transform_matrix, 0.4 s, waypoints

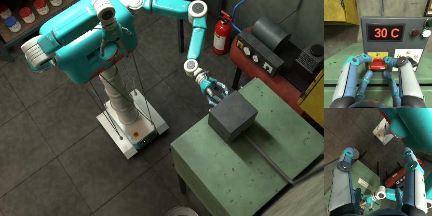R 290 22 446, 0 0 -100, 0 100 0, 126, tips 0 -73 123, 72 0 123, 0 72 123, -72 0 123. L 704 260 248, 100 -1 0, 0 -70 71, 37, tips 0 24 123, 27 0 123, 0 -27 123, -27 0 123. Camera 1061 -228 1479, -37 19 -91, 61 79 -8
right matrix: -1.000 0.000 -0.001 0.290 0.000 1.000 0.001 0.022 0.001 0.001 -1.000 0.446; gripper: 0.126; thumb: 0.000 -0.073 0.123; index: 0.072 0.000 0.123; middle: 0.000 0.072 0.123; ring: -0.072 0.000 0.123
left matrix: 0.008 -0.005 1.000 0.704 0.712 -0.702 -0.009 0.260 0.702 0.713 -0.002 0.248; gripper: 0.037; thumb: 0.000 0.024 0.123; index: 0.027 0.000 0.123; middle: 0.000 -0.027 0.123; ring: -0.027 0.000 0.123

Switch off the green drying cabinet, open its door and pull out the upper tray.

right matrix: -1.000 -0.001 -0.001 0.289 -0.001 1.000 0.001 0.022 0.001 0.001 -1.000 0.446
left matrix: 0.016 -0.014 1.000 0.709 0.713 -0.700 -0.021 0.260 0.701 0.714 -0.001 0.248; gripper: 0.021; thumb: 0.000 0.014 0.123; index: 0.019 0.000 0.123; middle: 0.000 -0.019 0.123; ring: -0.019 0.000 0.123
